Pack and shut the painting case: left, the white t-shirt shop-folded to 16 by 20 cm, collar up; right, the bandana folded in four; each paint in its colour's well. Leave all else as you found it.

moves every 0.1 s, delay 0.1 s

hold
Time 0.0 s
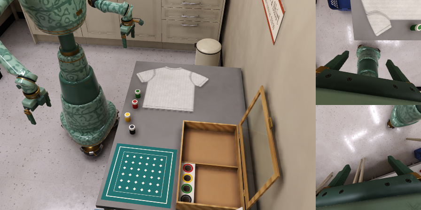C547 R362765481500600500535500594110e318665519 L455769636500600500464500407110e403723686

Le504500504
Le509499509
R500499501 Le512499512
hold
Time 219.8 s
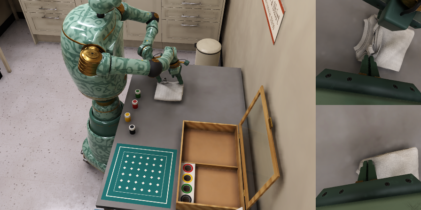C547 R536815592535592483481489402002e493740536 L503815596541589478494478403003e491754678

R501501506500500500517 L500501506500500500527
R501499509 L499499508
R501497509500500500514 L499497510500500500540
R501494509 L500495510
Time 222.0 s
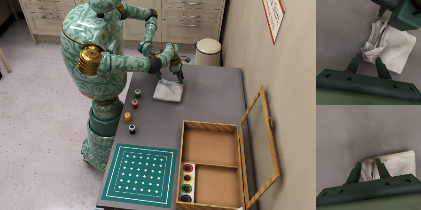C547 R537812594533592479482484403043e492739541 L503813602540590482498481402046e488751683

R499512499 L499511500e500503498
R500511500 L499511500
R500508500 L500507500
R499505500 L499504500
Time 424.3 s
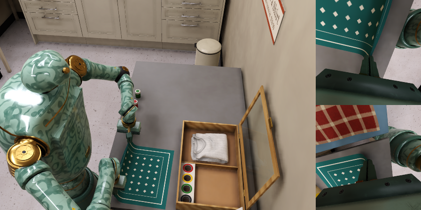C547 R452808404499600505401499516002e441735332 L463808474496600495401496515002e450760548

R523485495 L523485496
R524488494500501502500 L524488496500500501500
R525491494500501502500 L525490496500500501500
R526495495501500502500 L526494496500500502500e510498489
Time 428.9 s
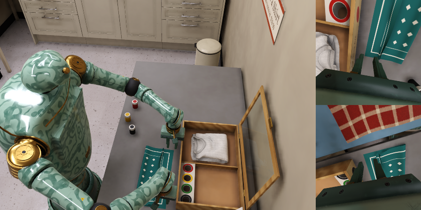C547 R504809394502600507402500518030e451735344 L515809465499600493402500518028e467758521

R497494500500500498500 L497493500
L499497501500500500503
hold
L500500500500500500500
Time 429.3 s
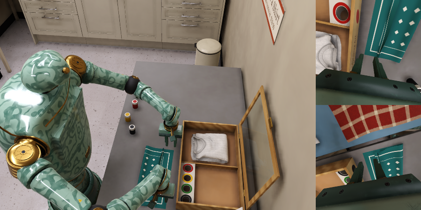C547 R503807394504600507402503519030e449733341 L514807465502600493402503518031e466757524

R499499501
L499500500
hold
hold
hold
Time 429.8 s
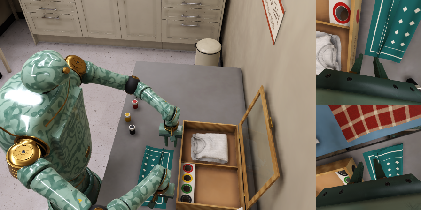C547 R502807395504600507402503519030e450733341 L514807465502600493402503518031e466758524

R497500502 L495499499500500500497
R493500505499500499495 L491500498500499500494
R489500508 L485500497
R486501511499500499492 L481500495501499500496
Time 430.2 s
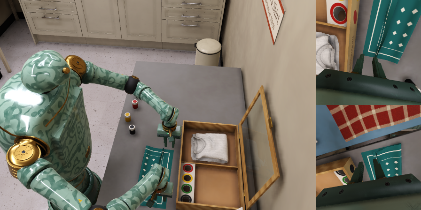C547 R501807396505600506402504518025e449733341 L512807464502600493402503517025e466758525

R484502512499499499500e501497501 L480502494
R484503513499499499495 L479503494500499500495
R485504512 L480503494500499500500
R486505511499499500500 L483504494501499500497
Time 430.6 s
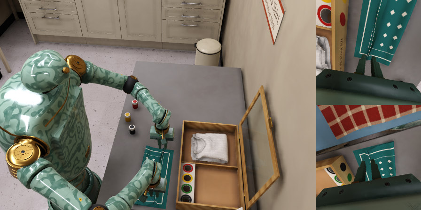C547 R494808401507600505402506518016e450732341 L503808462503600493401504516016e464759527

R489507510 L485506494501499500500
R490509510500500499497 L487508494
R491512510500500499500 L488512494500499500500
R493516508 L489516494
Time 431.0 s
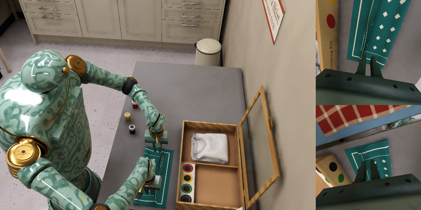C547 R490812406508600504402507517013e450734343 L497811459503600494401504515013e462761527

R496517504 L493518496
R498516502 L497517499
R499513501 L499513500
R499508500 L500508500
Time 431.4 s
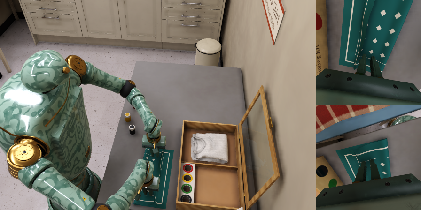C547 R488819408507600504402507517013e450739345 L494819458503600495401504514013e459765525

R499504499 L500504500
R500501500
hold
hold
hold
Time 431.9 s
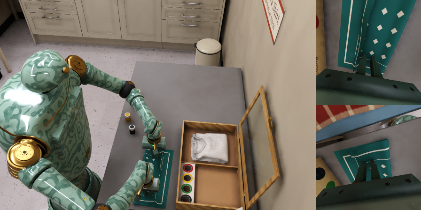C547 R488821408507600504402507517013e450740346 L495821458503600494401504514013e459766525

L499500500
R500500500
R500501500 L500501500
L500501500
R499501500
R499501500 L499501500
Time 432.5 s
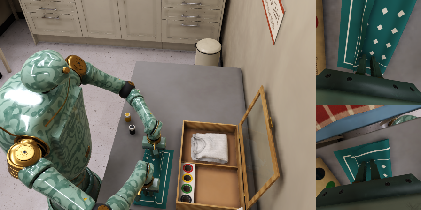C547 R488821408507600504402507517013e450740346 L495821458503600494401504514013e458766525

hold
hold
hold
R500501500500500500509 L501499500500500500509
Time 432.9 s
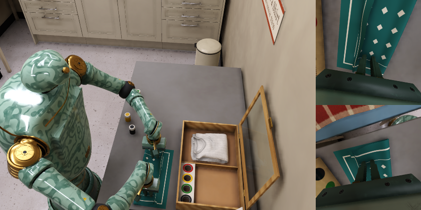C547 R488821408507600504402507517012e450740346 L494822458503600494401504514013e458767525

R503501499 L503500499
R504500499500500500511 L504500499500500500509
R505500499 L505500499
R505500499500500500509 L505501499500500500509
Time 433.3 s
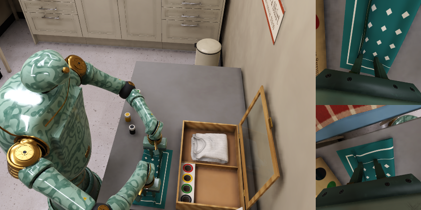C547 R489821408507600504402506517030e450740346 L496822457503600494401504514031e459766524

R505500499 L505501500
R505500499500500500509 L505500500500500499509
R506500499 L506500500
R506500500500500499510 L505501500500500500509
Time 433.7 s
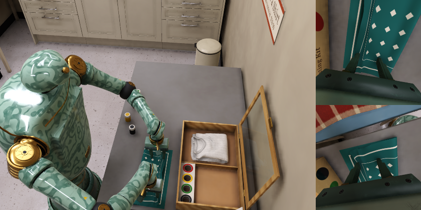C547 R492821407507600504402506517049e450740347 L498821457503600494401504514050e459766523

R506500500 L505501499
R505500499500500500509 L505500499500500499509
R505500499 L505500499500500499500
R505500499500500499509 L505500499500500500509
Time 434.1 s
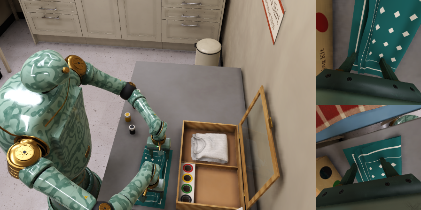C547 R494821407506600504402506517068e451740348 L500821457503600495401504514068e460765522

R506500499 L505500499
R506500499500500500509 L505500500500500499509
R505501499 L505500500
R505500499500500499509 L505501499500500500509
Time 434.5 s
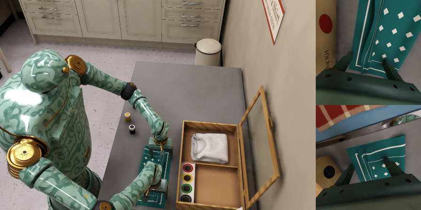C547 R496821406506600504402506517086e452740349 L502821456503600495401504514086e461765520

R505500499 L505501499
R505501499500500499509 L505500499500500499508
R506501499 L506500499
R505500499 L505500500
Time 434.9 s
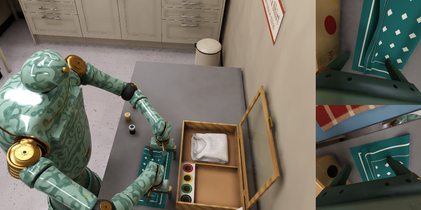C547 R498821406507600504402506517104e452740349 L505821456503600495401503514104e462764519

L503500500
hold
hold
R500498500500500500500 L500498500
R500496500 L500495500500500500500
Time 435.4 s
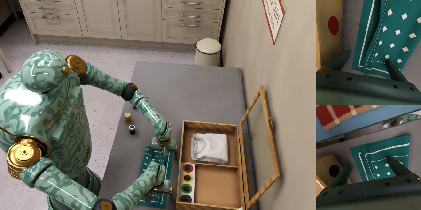C547 R499821406507600504402506517104e452740350 L506821456503600495401504514104e462764518

R500492500499500501500 L500492501500501501500
R499489499499500502495 L499489502501501502494
R498490498 L499489502
R498492497500500501483 L498491503500500501485
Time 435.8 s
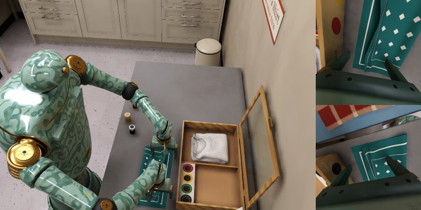C547 R499818406505600503402504517099e453739350 L506818456501600495401502515098e463763519

R495493495 L496493507
R493494493499500501483 L495494510500500501485
R491496491 L494496513
R490498490500500500486 L493497513500500500486
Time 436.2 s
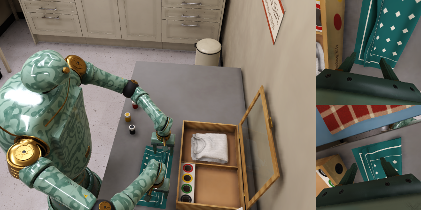C547 R498815403504600503401503517065e452737347 L504815459500600496401501515068e464761522

R490500491 L493499513
R492503492500500500493 L494502511500500500490
R494507494 L495507508
R496510497 L497510505
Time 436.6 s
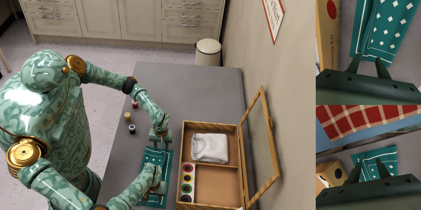C547 R494815399504600503401504517044e449736343 L502815465500600495401501515044e462761528

R498511499 L498511502
R499509499 L499510501
R499507500 L499508500
R500505500 L499505500
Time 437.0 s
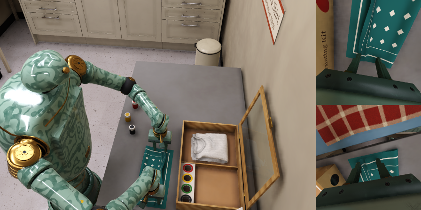C547 R493819398504600503401503517044e448739343 L501819466500600496401501515044e460763529

L500502500
R500500500
hold
hold
R500500500 L500500500
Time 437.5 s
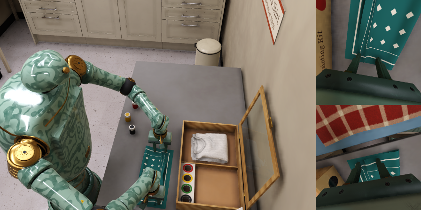C547 R493821398504600503401503517044e448739343 L501821466500600496401501515044e459764528

R500501500 L500501500
R499502500 L499502500
R499502500 L499502500
R500502500 L499502500
L500502500
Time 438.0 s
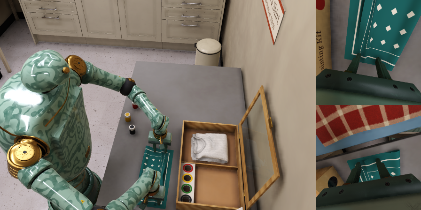C547 R493821398504600503401503517044e448740343 L501822466500600496401501515044e459764528

R499502500 L500503500
hold
L499502500
hold
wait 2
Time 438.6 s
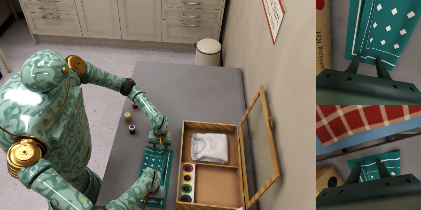C547 R493821398504600503401503517044e448740343 L501822466500600496401501515043e459764528

R500502500501500501500 L500502500
R500502500501500502500
hold
hold
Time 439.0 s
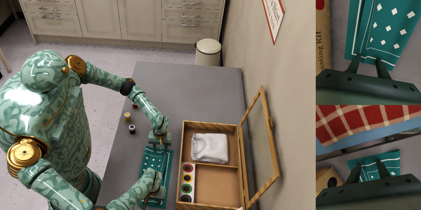C547 R493821398502600503401501517044e449740344 L501822466500600496401501515044e459764528

hold
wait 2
R500502500500500500504 L500502500500500500505
R501502500 L501502500
R501502499500500499505 L502502500500500500504
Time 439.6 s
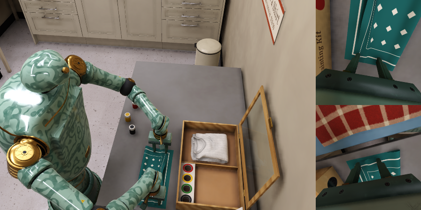C547 R493821398502600503401502516047e449740344 L501822466500600496401501515048e459764528

R502502499 L502502500
R502502499500500500504 L502502500500500500505
R502502499 L503501500
R502502499500500500504 L503502500500500499505
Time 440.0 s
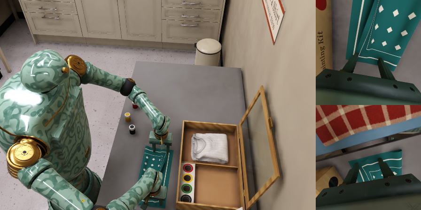C547 R494821398502600503401502516056e449740344 L502822466500600496401500515057e460764527

R503502498 L503502500
R503502498500501499503 L502502500500500500504
L503502500
R502502499500500499504 L503502500500500500504
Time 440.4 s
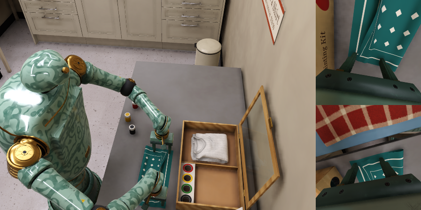C547 R495821398502600503401502517063e449740344 L503822466500600496401500515066e460764527

R503502499 L503501500
R503502498500500500503 L503502500500500499505
R503502498 L503502500
R502501499499500499504 L502502501500500500504
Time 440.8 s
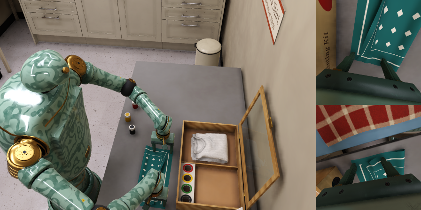C547 R496821397502600504401501517071e449740345 L504822466500600496401501515076e461764526

R502502499 L503502501
R502502499
hold
L501502500
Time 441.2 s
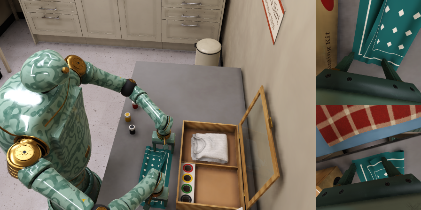C547 R496821397502600503401502517075e449740345 L505822466500600496401500515080e461763525

hold
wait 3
R501498500 L500498500
R501493500 L500493500
R501487501 L500488499
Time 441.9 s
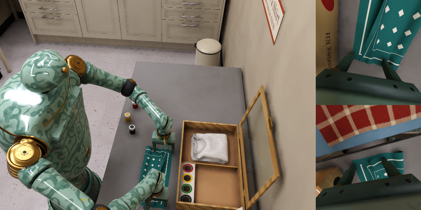C547 R497821397502600503401502517075e449740345 L505822466500600496401500515080e461763525

R500484503501500500493 L500485498500500499492
R501486507 L500486494
R503490511501500500494 L500489489499500500490
R504492516 L501491484
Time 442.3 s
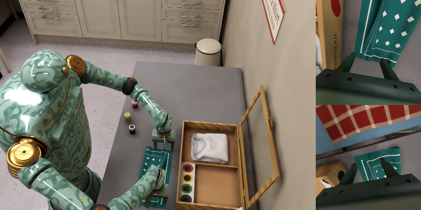C547 R497815399502600504401502517068e450737344 L505816465501600496401501515072e463761526

R505493519501500500493 L501492481500500501492
R505495521 L500494479
R504497522501499500490 L499497479499500500489
R503500520 L498501481
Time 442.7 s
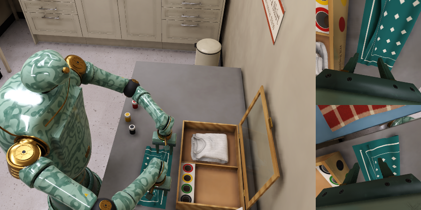C547 R499813407502600505401501517055e453736350 L506813457500600496401500515055e466760519

R502503518500500499495 L498503483500500500496
R502504513 L498504487
R501504509500500500500 L498503491
R500502505
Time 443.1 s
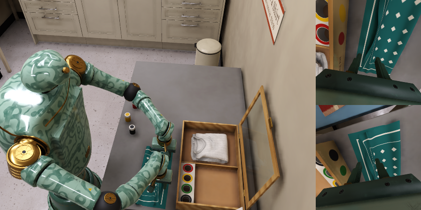C547 R500813414503600505401502517040e456738356 L505814449499600495401500515040e466760513

L499501499
hold
hold
R500501502501500500500 L500500499498501499500
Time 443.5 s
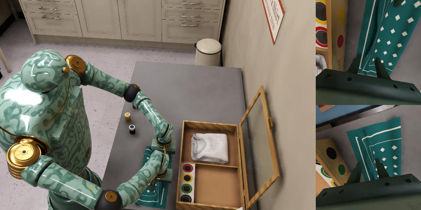C547 R501814415502600505401502516040e456738357 L505815448500600495401500515040e466761512

R501502505502499500497 L500500498497501500497
R502503506503498499500 L500502497497501500500
R502505506504498499500 L500505497496502500500
R501507506 L499507496496502500500
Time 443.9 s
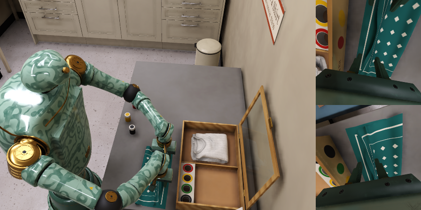C547 R501815417503600508401501515037e456739357 L505815447500600492401501516037e466761513

R501509506502499500495 L499508497497501500495
R501508505 L499509498
R500507503501500499494 L499509499500500500494
R498505501 L498505499
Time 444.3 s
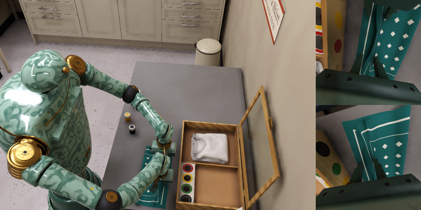C547 R502819420502599511401501513032e456742359 L505819446499599487402502518032e464763513

R497502500500500500493 L497501500500500500493
R497499500 L497499500
R497499501500500500492 L497499501500500500493
R497499500500500500493 L497500501
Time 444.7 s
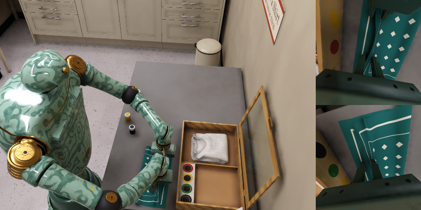C547 R501820420503599512401501513019e455743359 L504820446499599488402501518019e464764513

R496500500500500500496 L496500501500500500495
R496500500 L496500500
R496500501 L497500500
L498499500
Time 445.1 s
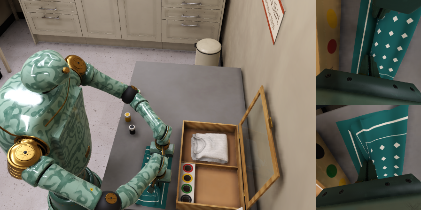C547 R500820420503599512401501514003e455743358 L503820446499599488402501518004e463764514

hold
hold
R499499500500500500495 L499500500500500500495
hold
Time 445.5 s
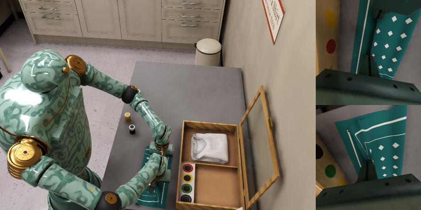C547 R499820420503599512401501514003e455743358 L502820446499599488402501518004e463764514

hold
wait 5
R500497500 L500497501
R500494500 L499494501
R499491500 L499490500
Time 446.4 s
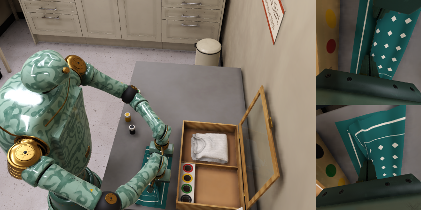C547 R499819420503599512401501514002e455743358 L502819446499599488402501518002e463764514

R498488500 L499488500
R498485501 L499485500
R499484501 L499484500500501501500
R498483500 L498483500
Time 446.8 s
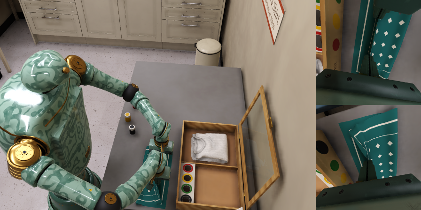C547 R499814420503599512401502514002e455740357 L502814446499599488402501518002e464763515

R497483500 L498483501
R497483501 L497484501
R497484501 L496484500
R496484500 L495484500
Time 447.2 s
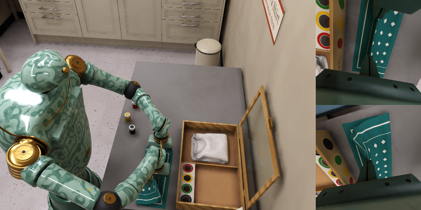C547 R498807421503599512401502513002e456736355 L501807447498599488402501519002e466759517

R495484500 L495484500
R494484501 L494484501
R493484502 L494484501e503495503
R493486501 L494486501e503496502
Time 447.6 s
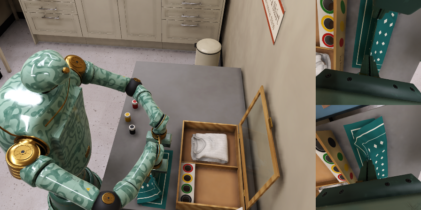C547 R495800421503599512401502514002e456732353 L499800447499599488402501519002e468756518

R494488500 L494487500e503495502
R495491500 L495490500
R497493501 L497494501
L498497501
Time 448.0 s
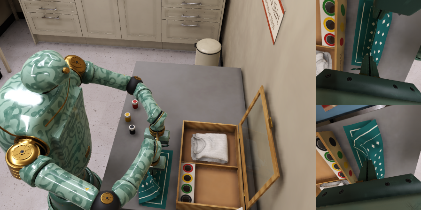C547 R493795421503599512401502513002e456729351 L497795447498599488402501519002e469754519

hold
hold
hold
hold
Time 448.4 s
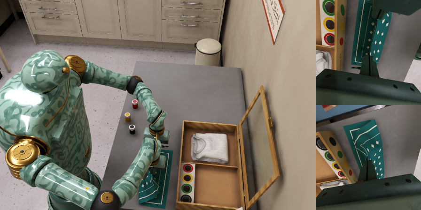C547 R493795421503599512401502513002e456728351 L496795447498599488402501519002e469754520

hold
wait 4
R499502500 L500502500
R499505500500499501500 L500505500500499501500
R500508500501499502500 L500508500501499502500
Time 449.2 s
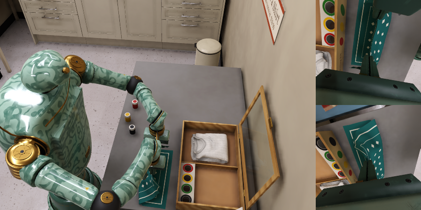C547 R493795421503599512401502513002e456728351 L496795447498599488402501519002e469754520

R500510500501500503500 L500511500501500503500
R500513500501500503500 L500513499500500503500
R500514500500500503500 L501514499500500503500
R503514499500500503500 L503514499501500503500
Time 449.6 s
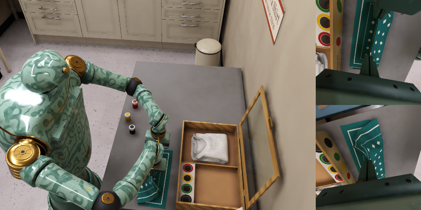C547 R493800421499599513401497513002e456732352 L497800447494599489402496518002e469756518

R504514499501500503500 L505514500501500503500
R506514499501500503500 L506514500500500503500
R507514499500500503500 L506514499500500503500
R507514499500500503500 L507514499500499503500
